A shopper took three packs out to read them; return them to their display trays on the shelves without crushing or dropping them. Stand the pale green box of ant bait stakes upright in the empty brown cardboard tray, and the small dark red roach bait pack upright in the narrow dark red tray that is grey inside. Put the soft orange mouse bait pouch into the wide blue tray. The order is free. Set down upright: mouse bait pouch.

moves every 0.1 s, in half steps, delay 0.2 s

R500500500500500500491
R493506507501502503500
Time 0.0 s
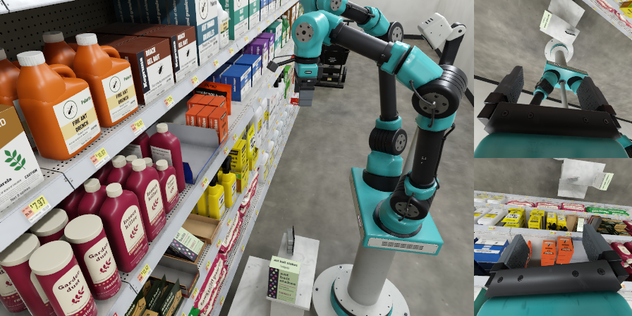C533 R571586579501600500496500400094 L547592484500600500504500600094

R480514520500504507500
R463522535501506513500
R447532549502508518500
R437540560503510521500
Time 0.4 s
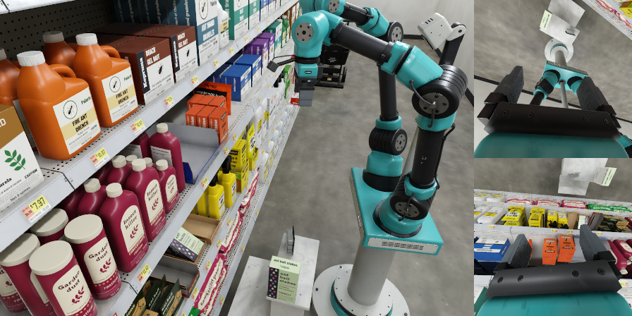C533 R566589583496600500493500400085 L547592484500600500504500600094

R433544566504512524500
R429544569504512524500
R425546571505512525500
R425546571505514525500
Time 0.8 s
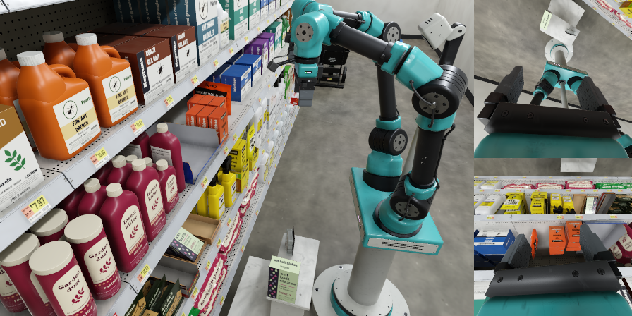C533 R554597595482598503486500401085 L547592484500600500504500600094

R427544572504514527500
R427546572507512526500
R428544570508512524500
R425544571508512524500
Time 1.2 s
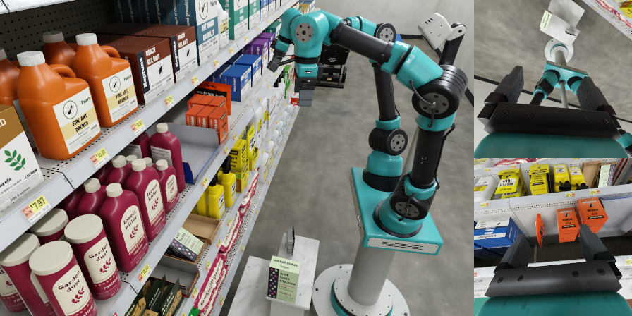C533 R538607610465593508476500403085 L547592484500600500504500600094

R428544570508512524500
R428546570510512525500
R429546569508512524500
R428548567509512523500
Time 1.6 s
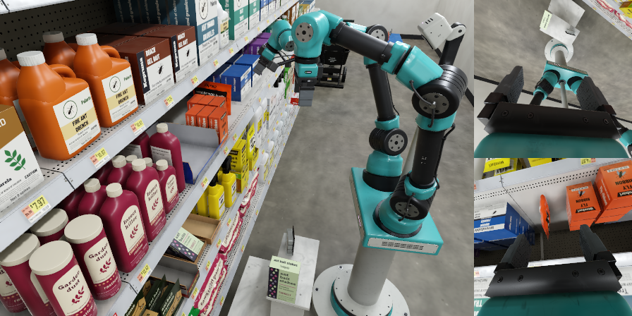C533 R520618627449584519467501406085 L547592484500600500504500600094

R427550565509510520500
R430552560508508517500
R437552550506506513500
R447546537503506509500
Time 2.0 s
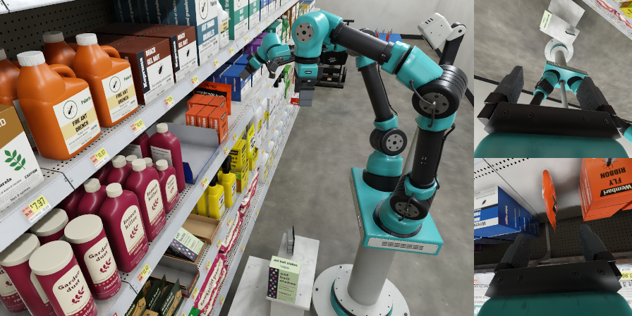C533 R504628641439574527460501409085 L547592484500600500504500600094

R461536527503504507500
R476522515
hold
R497500501
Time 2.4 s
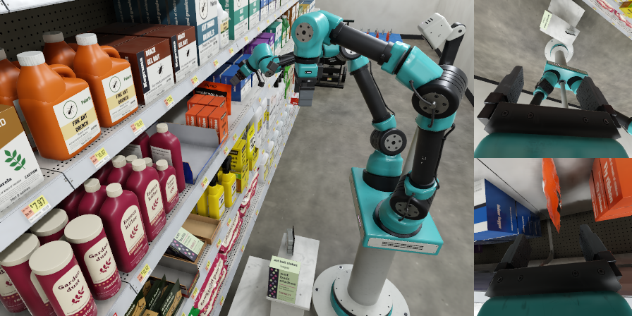C533 R496636647436571531457500410085 L547592484500600500504500600094

hold
R500500500500500500493
R496504502
R490510505
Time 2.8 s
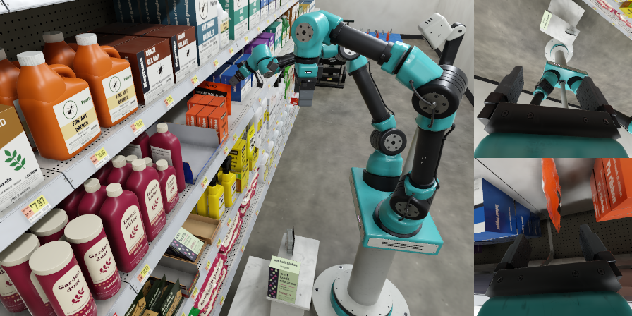C533 R495637647436571531457500410085 L547592484500600500504500600094

R480516509
R471522512
R464528515
R463530517500502500500
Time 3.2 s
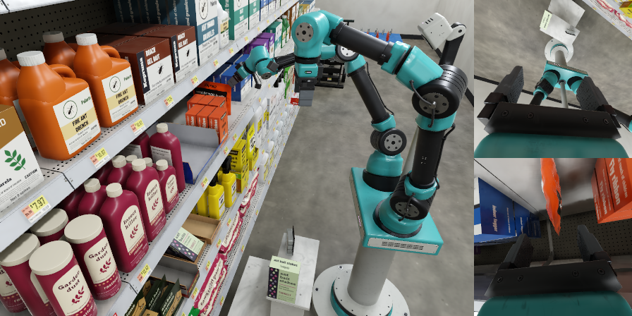C533 R492639649436571530457500410078 L547592484500600500504500600094

R460532517
R459532516
R460530517
R465528518
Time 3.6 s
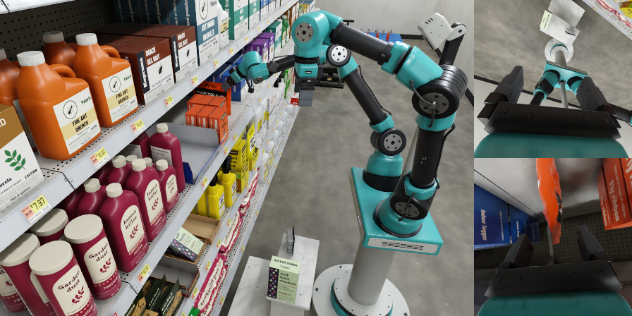C533 R484646652437571531456500410078 L547592484500600500504500600094

R471524515
R477518509
R488508504
R494504501500502500500
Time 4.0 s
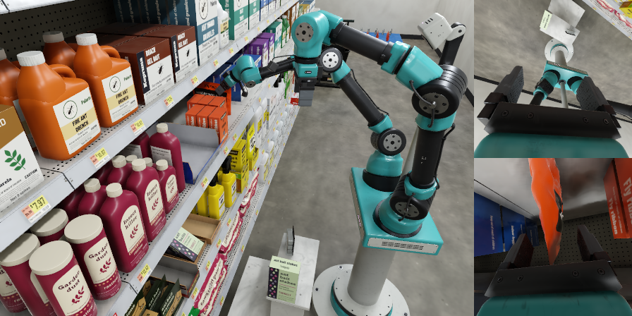C533 R476652655437571531456500410078 L547592484500600500504500600094

hold
R500500500500500500460
R500500500500500500460
R500500500500500500460
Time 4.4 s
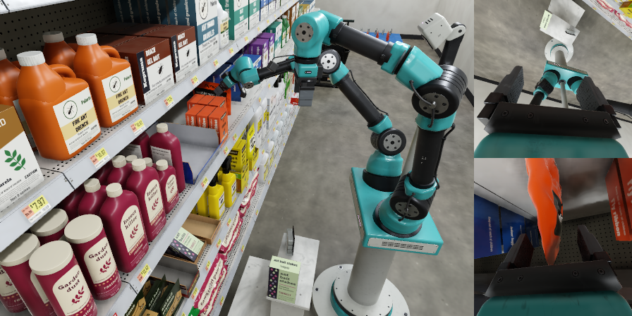C533 R475652656437571531456500410078 L547592484500600500504500600094

R500500500500500500460
R500500500500500500460
R500500500500500500460
R500500500500500500460
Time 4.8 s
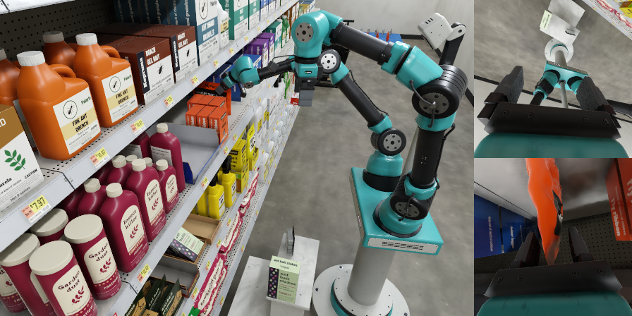C533 R475652656437571531456500410047 L547592484500600500504500600094

R500500500500500500467
hold
hold
hold
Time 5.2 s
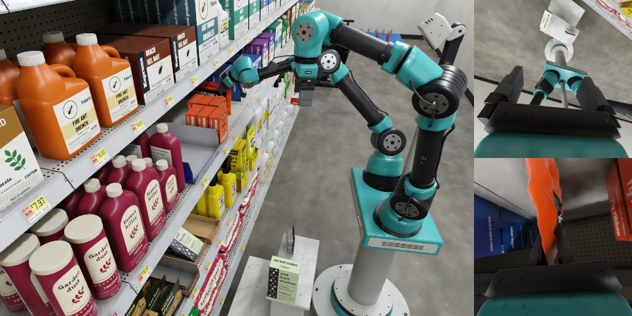C533 R475652656437571531456500410012 L547592484500600500504500600094

hold
hold
hold
hold
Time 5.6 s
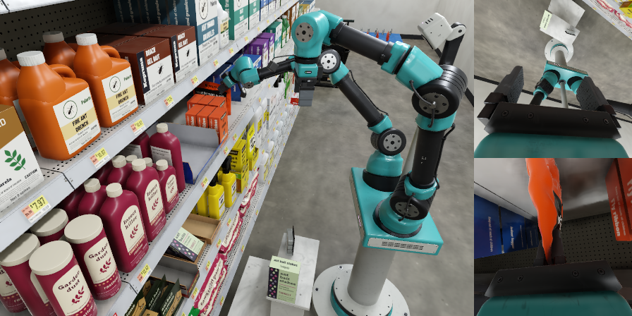C533 R475652656437571531456500410002 L547592484500600500504500600094

hold
hold
R504496498
R509490497
R517486492
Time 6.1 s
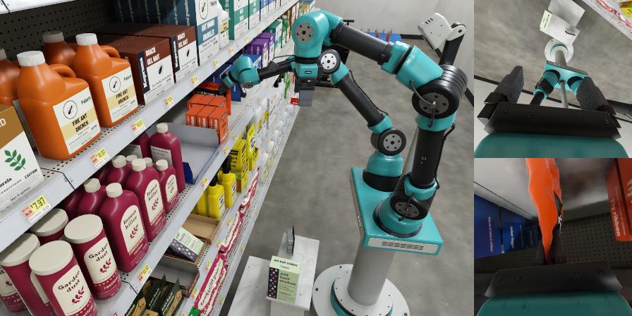C533 R475652656437571531456500410002 L547592484500600500504500600094

R524484489
R533486486501498503500
R540488483
R544494481500498500500
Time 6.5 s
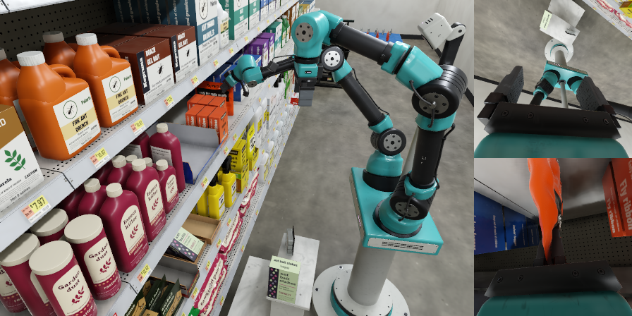C533 R479650654437571531456500410002 L547592484500600500504500600094

R541498481
R540502483
R534506484500498500500
R526508489
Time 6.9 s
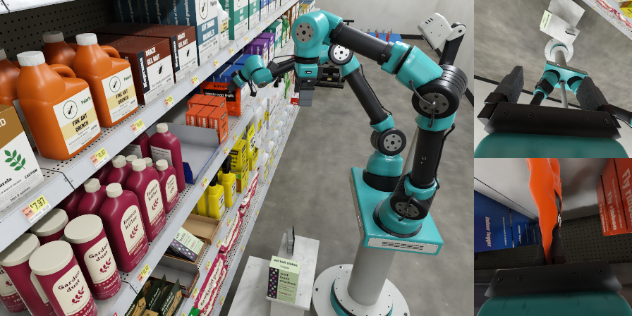C533 R489649650436570531457500410002 L547592484500600500504500600094

R519510493
R513512494
R508508495
R503504499
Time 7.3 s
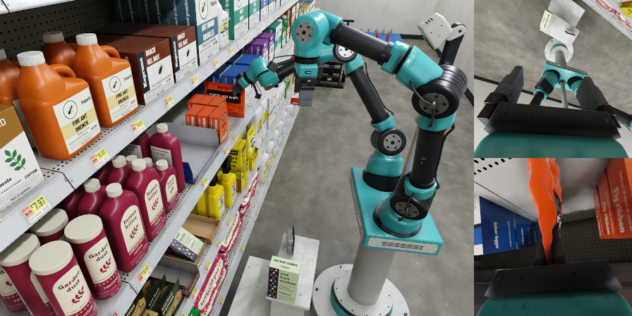C533 R494651648436570530457500410002 L547592484500600500504500600094

hold
hold
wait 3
R500502500500500500540
R500502500500500500540
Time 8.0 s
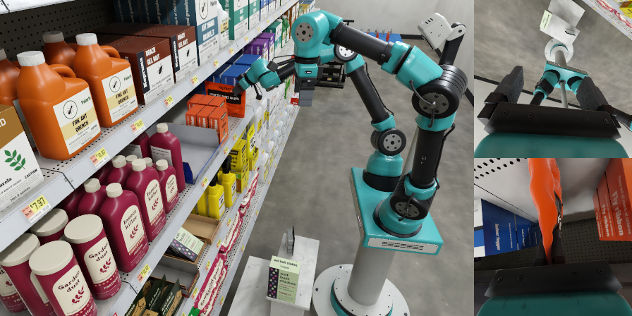C533 R494652648436570530457500410002 L547592484500600500504500600094

R501500498500500500537
hold
R500500500
hold
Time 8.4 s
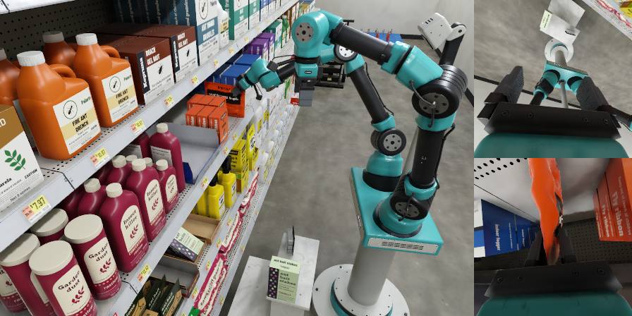C533 R495652648436570530457500410026 L547592484500600500504500600094

hold
R493496503
R486490507
R472486513
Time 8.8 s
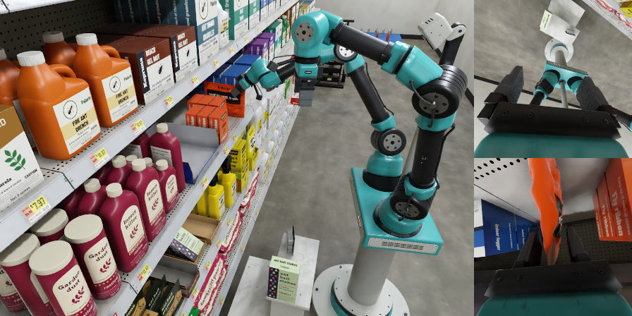C533 R495652648436570530457500410045 L547592484500600500504500600094

R461484520
R450492525498498499500
R447498527
R448506526
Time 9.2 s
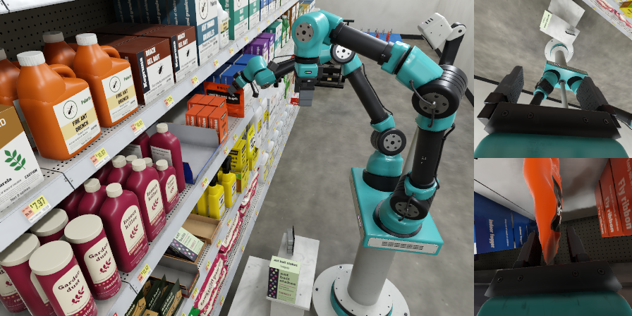C533 R489650650436570530458500409045 L547592484500600500504500600094

R458510520
R469514515
R482514510
R491510506
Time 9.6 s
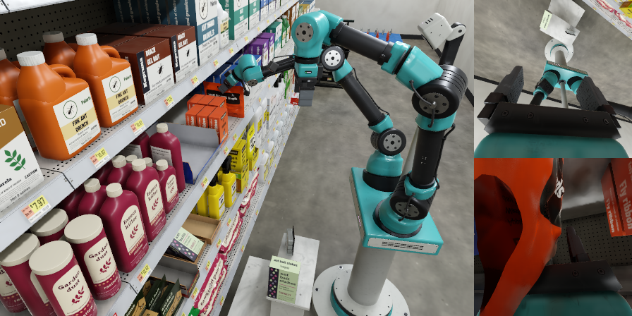C533 R478651655436571529458499409045 L547592484500600500504500600094

R496504502
hold
R499500502500500500460
R499500502500500500460
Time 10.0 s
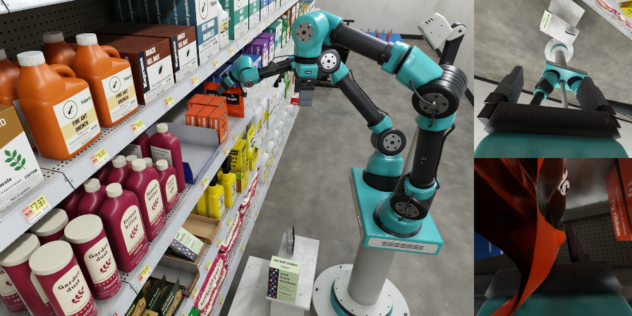C533 R476653657436571529458499409045 L547592484500600500504500600094

R500500500502500501460
R500500500502500501467
hold
hold
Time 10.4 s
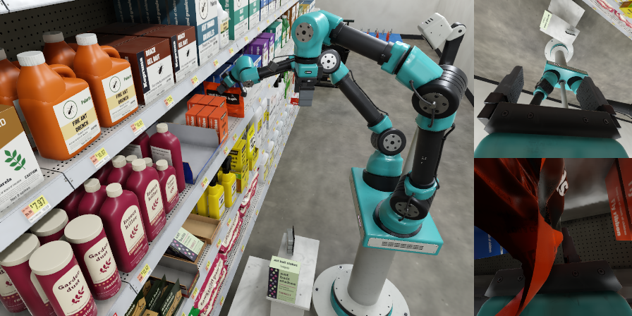C533 R476653657436571529458500409024 L547592484500600500504500600094

hold
hold
hold
hold
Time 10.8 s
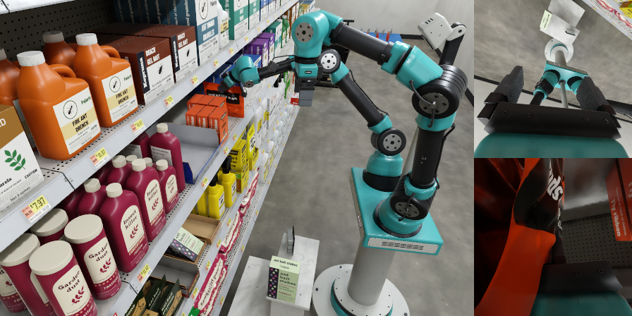C533 R476653657436571529458500409003 L547592484500600500504500600094

hold
hold
hold
R503492499
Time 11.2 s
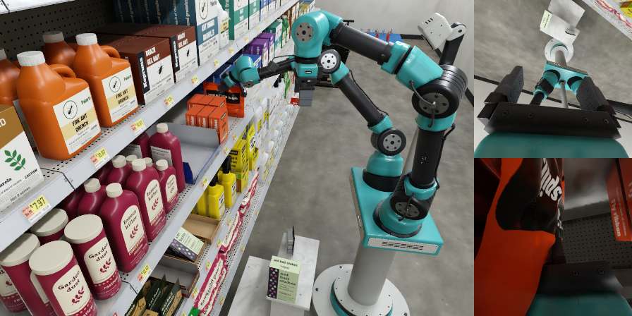C533 R476653657436571529458500409002 L547592484500600500504500600094

R509482497500498500500
R521476490500496500500
R534474484500496500500
R553474477500494500500
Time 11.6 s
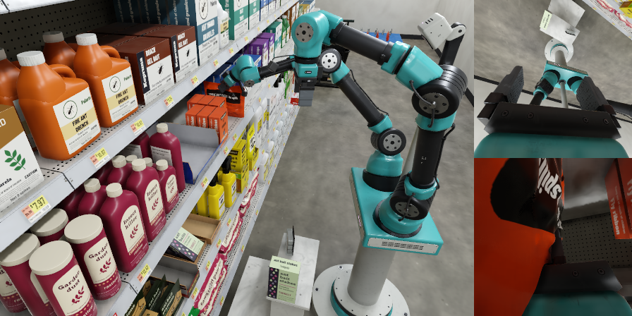C533 R476651656436571529459500409002 L547592484500600500504500600094

R565480470500492500500
R572486466500490500500
R578490465500490500500
R581490464500490500500
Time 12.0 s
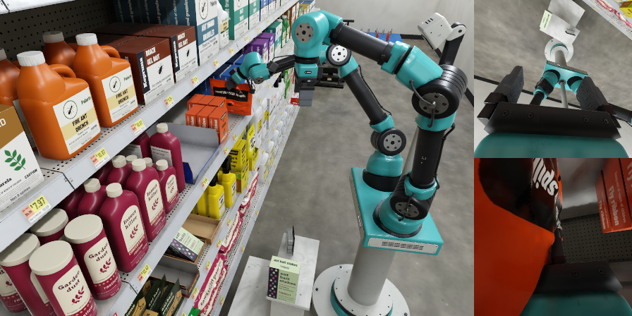C533 R487647652434571526463500407003 L547592484500600500504500600094

R581492464498488499500
R580492461498488499500
R578492460501488498500
R573492454503486499500
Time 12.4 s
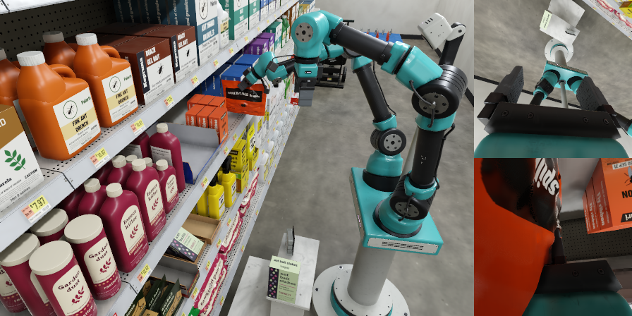C533 R504645644432570521470500404003 L547592484500600500504500600094

R566490445503482499500
R554488435504478498500
R544484426507474497500
R526484416510470499500
